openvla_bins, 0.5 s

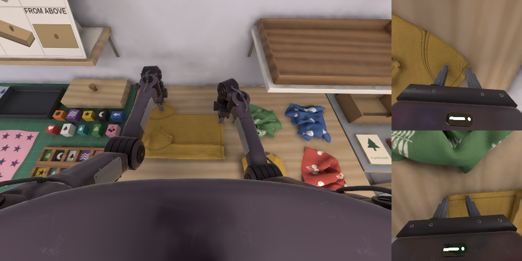R 129 -69 784, 0 47 88, -1 88 -47, 42. L -185 -139 820, 0 47 88, 1 -88 47, 43. Base. Head 0 62. Camera 1483, 0 -47 -89

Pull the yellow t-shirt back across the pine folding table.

128 131 133 128 128 128 97 128 131 134 128 128 128 100 128 128 128 128 128
